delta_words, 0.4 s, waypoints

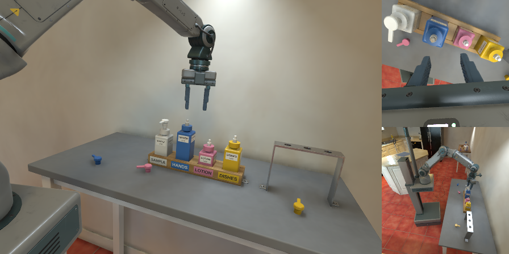R 27 126 760, 0 100 -1, 100 0 8, 50. Base. Camera 367, 2 26 97, 100 -8 0

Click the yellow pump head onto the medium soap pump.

R right 84 down 34 near 62 ccw 40
